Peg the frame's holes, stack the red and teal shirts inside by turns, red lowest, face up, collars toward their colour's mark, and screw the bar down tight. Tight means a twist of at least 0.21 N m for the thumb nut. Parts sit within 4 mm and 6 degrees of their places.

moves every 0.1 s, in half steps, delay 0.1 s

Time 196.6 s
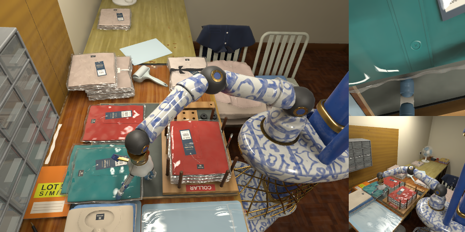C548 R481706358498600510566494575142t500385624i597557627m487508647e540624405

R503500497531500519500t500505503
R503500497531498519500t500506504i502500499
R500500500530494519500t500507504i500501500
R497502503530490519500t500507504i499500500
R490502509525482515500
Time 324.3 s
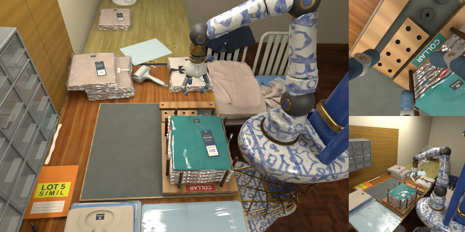C548 R530665443501600501518500402068t500455646i536521646m465520646e603568437

R495578547501514503500t500499500e480538552
R499592516
R499596502
R499590497
R499556497
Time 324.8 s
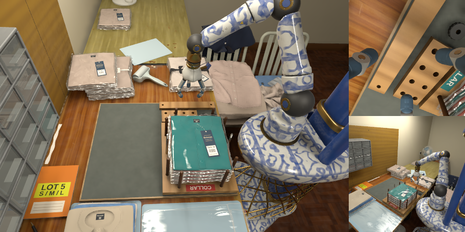C548 R529686456500600500506500400077t500453646i540523646m460523646e598579453

R501518498
hold
hold
R499528497t500503500i498499500m502499500
R499556497t500506500i493496500m507496500
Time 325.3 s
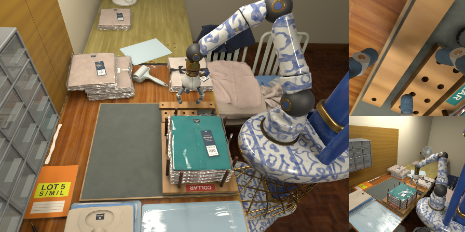C548 R529693455500600500506500400077t500453646i540523646m460523646e595582454

R499560497t500502500i498499500m502499500
R501550498t500507499i492495499m508495499
R501534498500500500500t500499500i502501500m498501500
R498520499
R500510500i504502501
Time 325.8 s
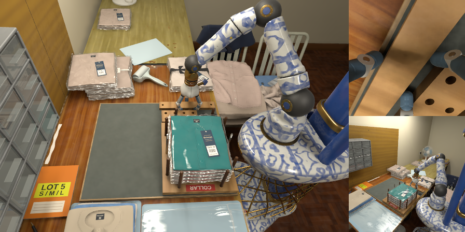C548 R529706455500600500506500400064t500460646i534520646m466520646e588588458

Ri502502501m497503501
Ri503502501m497504501
Rm496504501
Rt500503500i499499501m501501501
R501500498t500508500i493496501m507497501
R501498498t500512500i490494500m510495500
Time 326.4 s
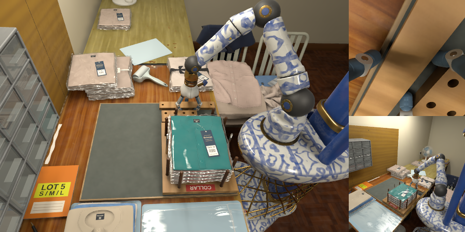C548 R529707455500600500506500400068t500457646i536521646m464520646e588588458

R500498500t500512500i489494500m511495500
R498498499t500498500i489494500m499501500
Rt500503499i497497499m502498499
Rt500508497i495495497m506494497
Rt500514497i491493495m513492496
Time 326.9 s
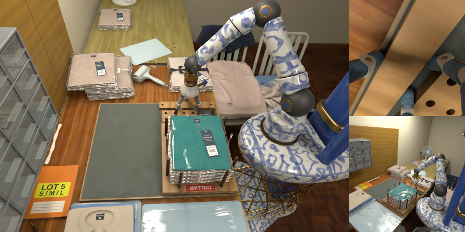C548 R529707455500600500506500400055t500461647i527517647m470518647e588588458

R502496501t500515496i487491494m514491495
R502478501i489491496
R500454500i493491497m507491497
R500428500502500501500i497491498m504491498
R500408500504502501500i495492497m506492497e540458476
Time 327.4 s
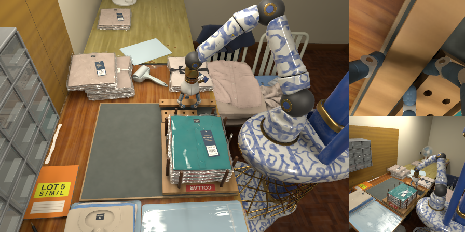C548 R529702455500600500506500400045t500462647i521517645m478517645e590585456

R501400498e541458472
R501400498503500499500
R499402489503500499500
R502408475
R506434445
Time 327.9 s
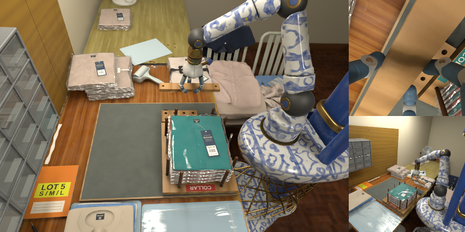C548 R529675454499600504505504400045t500462647i520517644m479517645e601574446

R508462414500500500500e514476458
R510484398e509490480
R511496394e501496492
R512502392e492500497
R510502391e487498487
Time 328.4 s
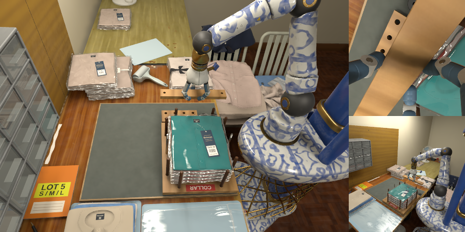C548 R531666432499600504505504400045t500462647i520517644m479517645e604568437

R510502391e480500485
R512502392e475502487
R512500392e471500479
R510500391e467498467
R510502391e464500462
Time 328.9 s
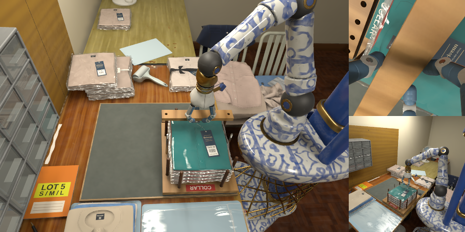C548 R533666402499600504505504400045t500462647i520517644m479517645e599567432

R510502398e466502465
R507500437e478502478
Re494502494
hold
R499498502
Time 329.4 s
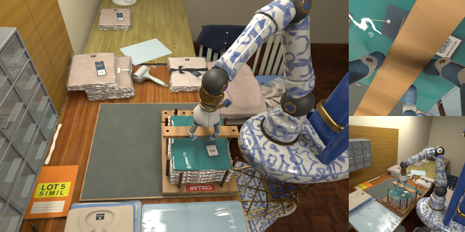C548 R535667381499600504505504400045t500462647i520517644m479517645e592567425

hold
R499506502
R501512503
R502510501
R500508500
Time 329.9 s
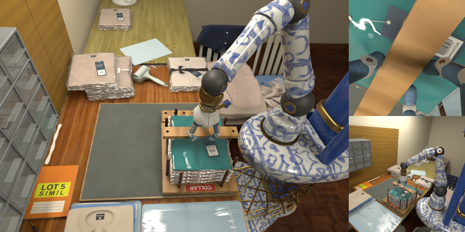C548 R535668382499600504505504400045t500462647i520517644m479517645e591568425

R500508500
R500510500
Ri495491497m505491497
hold
hold
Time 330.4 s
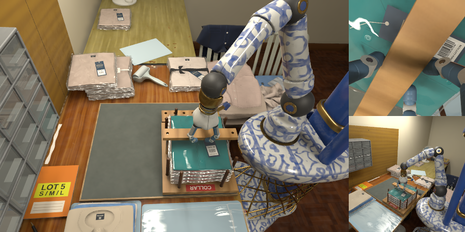C548 R535670382499600503505504400045t500462647i520517644m479517644e590568425

R500514500
R499530502
R500530500
R502524501
R502514501
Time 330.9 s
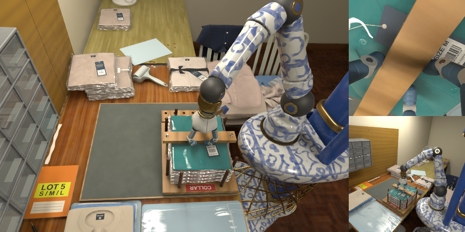C548 R535676382499600504505504400045t500462647i520517644m479517644e587570426

hold
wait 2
Rt500507499i498495499m502495499
Rt500500501i499500500m501500500
Rt500499500i501500500m499500500
Rt500499499i502501500m498501500
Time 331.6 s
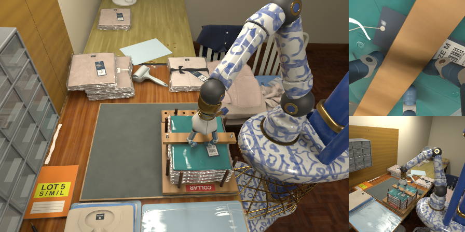C548 R535677382499600503505504400046t500461648i521517645m479517645e586570426

Rt500499499i503501500m497501500
Rt500498499i503501500m497501500
Rt500492500i512505501m488505501
Rt500494500i513504502m487504502
Rt500498500i512503501
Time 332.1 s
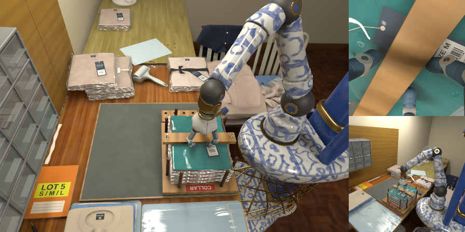C548 R535677382499600504505504400061t500455647i528521645m471521645e586570426

Rt500502500m494501501
Rt500503500i504500500m497500500
hold
R500490500
R500472500m499500500
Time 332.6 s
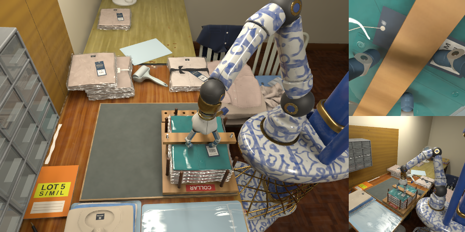C548 R535677382499600504505504400071t500456647i538522646m463522647e586570426

R505454510500490500500e529488508
R512444525501472498500e538494536
R521452550501446498500e541510571
R531478576498416499500e545528602
R540496594499398497500e547546622
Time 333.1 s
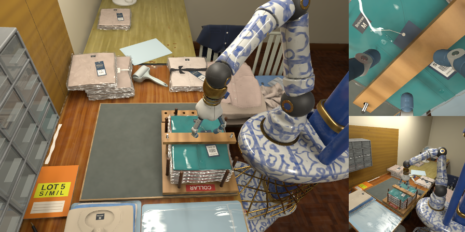C548 R539665390498600503535504406072t500456647i538522646m462522647e595569433

R541500597499394497500e548564626
R539500596499394497500e551578621
R539500596501394498500e556584608
R541500597501392498500e563582587
R542502595501392496500
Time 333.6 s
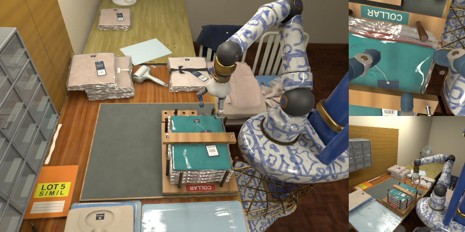C548 R550665415498600500598502479072t500456647i538522646m462522647e610587465

R540504594503394497500
R540510594503394499500
R533532577503412499500
R520566547503446499500e522576529
R508590520503474497500e503560522
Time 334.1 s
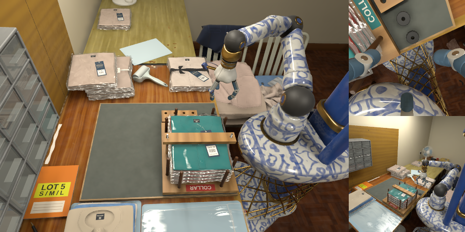C548 R560670438499600499577501563072t500456647i538522646m462522647e628612482

R504596506e491546514
R502574501e494534511
R501534498
hold
hold
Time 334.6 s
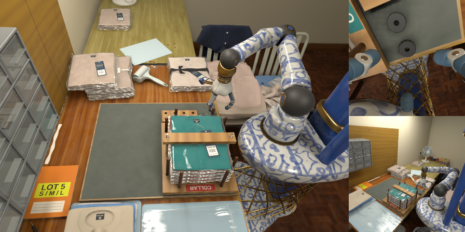C548 R561688440500600500573500569072t500456647i538522646m462522647e628623486

hold
R499520502t500506500i495497500m505497500
R497542501t500512500i491494500m510494500
R497550501t500511500i490494500m510494500
R499550502499498502500t500509498i489494498m511493497e500532506
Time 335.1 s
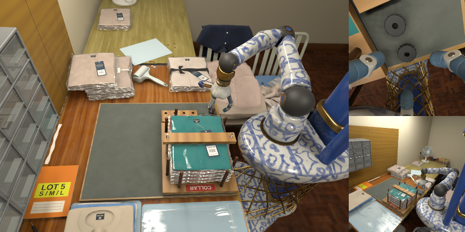C548 R561693440500600500573499568057t500464647i532519646m468519647e627625486

R500548500t500502500i499500500m501499500e498534506
R500544500t500504499i497498499m504498499e493526502
R500538500t500513496i485492495m515492495e497520503
R500528500t500499500i500500501m499501501
R500514500
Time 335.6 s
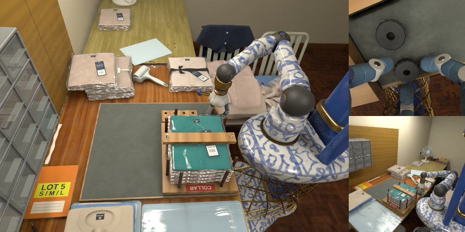C548 R561706440500600500572500569030t500476644i520512644m481511644e626632487

Ri509505503m491505503
R500500500t500497501i504502501
hold
Rt500502500i498499500m502499500
Rt500504500i496498500m504498500
R500500500t500504500
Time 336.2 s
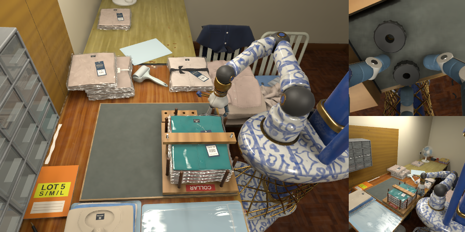C548 R561707440500600500572500569046t500469646i527516646m473516647e626633487

Rt500504500i496498500m504497500
Rt500504500i496497500m504497500
Rt500504500i496497500m504497500
Rt500504500i496497500m504498500
Rt500504500i496498500m504498500
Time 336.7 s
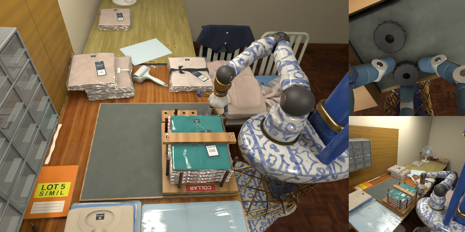C548 R561707440500600500572500569031t500476646i520512647m479512647e626633487

Rt500504500i496498500m504498500
Rt500502500i497498499m503498499
R500496500t500507497i490494495m510494495
R500470500t500513494i483490491m517490491
R500440500t500515493i481490489m519489489e506466494
R500414500e509460492
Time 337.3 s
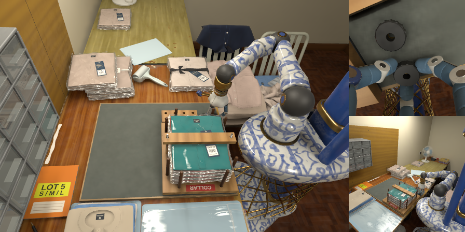C548 R561704440500600500572500569025t500479646i518510646m482510646e626631487

R500398500i482491490e508452488
R500392500t500513494e507448486
R499394497499498497500e503452486
R499402489499480497500e491462489
R500416477500456500500e479476493
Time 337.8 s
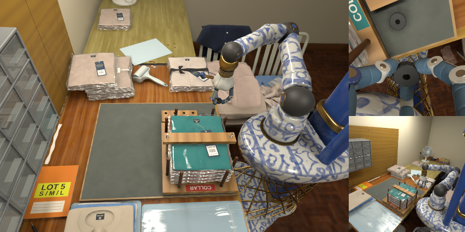C548 R561677440500600500572500569024t500479646i517509646m482510646e629619484

R498448461500430500500e461498502
R500480451501408498500e456494498
R499496447501400498500e452498498
R502500446498398499500e453500496
R501502448498398499500e453500496
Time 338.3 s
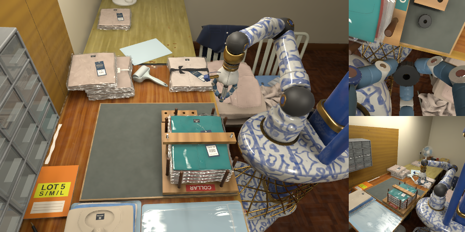C548 R561665429500600501512499599024t500479646i517509646m482510646e619615483

R502502446498400499500
R500502445498400499500e444500489
R501502448500400500500e445500487
R503500448500400500500e437508487
R501500448498400499500i483492491e441500482
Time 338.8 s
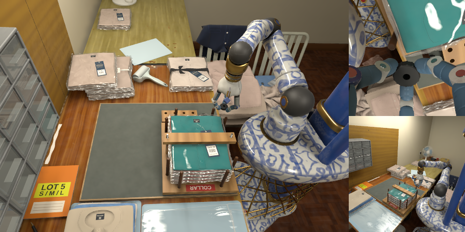C548 R561666415500600501425499567024t500479646i517509646m482510646e605616481

R501502448498400499500e439506481
R503500448500398500500e438504477
R501500448500400500500e440498473
R501502448498400499500e433512468
R501502448499400497500e436508465
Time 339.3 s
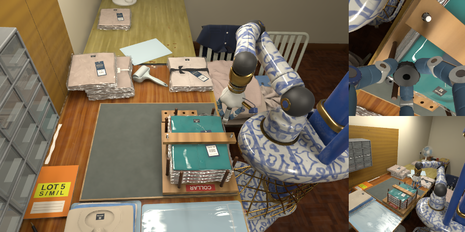C548 R561666402499600501401500486024t500479646i517509646m482510646e587616476

R502500450500400500500e443502463
R503500448500400500500e436512459
R502500452498406499500
R500502470498442499500
hold
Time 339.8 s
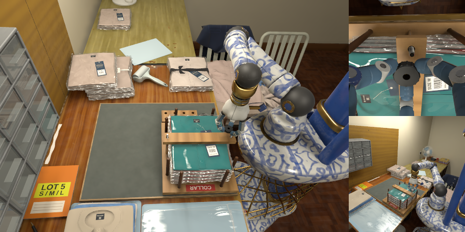C548 R561666386500600500461500408024t500479646i517509646m482510646e569620465

R500498500500498500500
hold
R504500501
R518506504i482493491
R529510508
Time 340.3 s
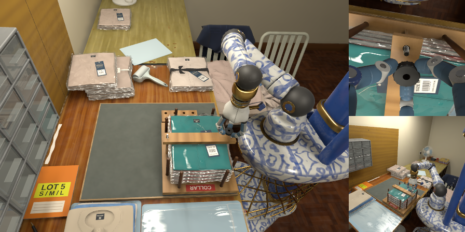C548 R561667385500600500469500405024t500479646i517509646m482510646e568620464

R523512506
R510516501
R500520500
R500522500
R500514500
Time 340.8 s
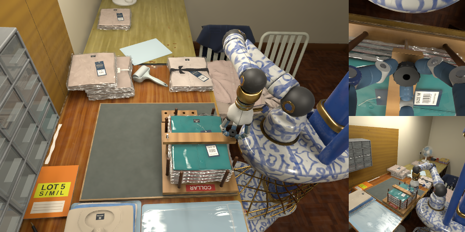C548 R566670386500600500469500405024t500480646i517510646m482510646e569622466

hold
R500502500
hold
R500502500500508500500t500512494i484493492m517490490
R500502500500546500500t500511495i486494494m516491492
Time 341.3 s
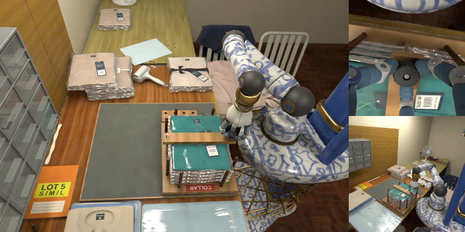C548 R566672386500600500469500405024t500480646i517510646m482510646e569623466

R498502499500590500500t500509496i487495494m514492493
R498502499500610500500i488496495m513492494e534440499
R498502499500614500500t500508497i488496495m512493494
R498502499500614500500
R500502500500616500500t500508497i489497496m511493495
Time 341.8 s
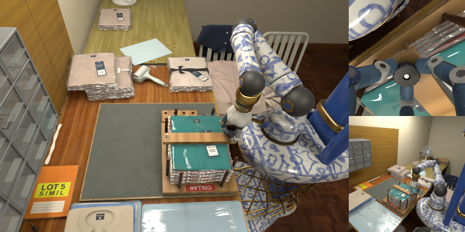C548 R566672386500600500407500463025t500479646i518510646m482510646e576610466

R497502501500616500500
R499502502499616502500t500507497
R499502502499614502500
R499502502500614500500m511494495
R499502502500616500500i490497496
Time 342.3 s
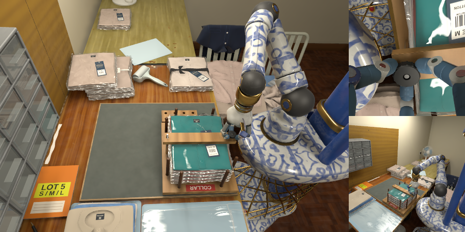C548 R565672386500600500423500564025t500479646i518510646m482510646e589592461

R499502502500616500500
R499502502500616500500
R499502502500616500500
R501502503499614502500e555446445
R501502503499614502500
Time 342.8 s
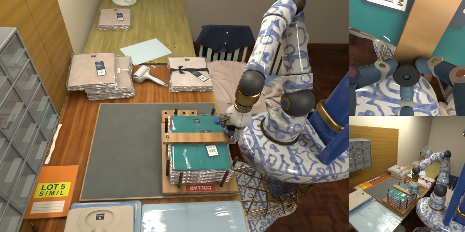C548 R565673386500600501520499598025t500479646i518510646m482510646e601576450

R501502503500616500500
R499502502500616500500e522480467
R501502503500616500500e506496489
R501502503500614500500e501500498
R501502503500616500500e503496492
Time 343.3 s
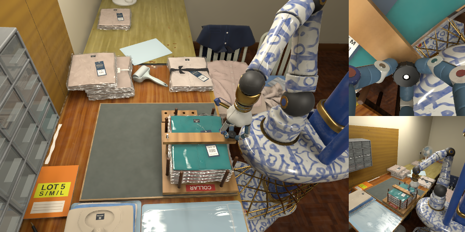C548 R565673386500600500596500528025t500479646i517510646m482510646e610568440

R501502503500616500500e504496493
R502502501500614500500e502498494
R502502501501614498500e499500497
R500502500501616498500e496500499
R500502500500616500500e498500499
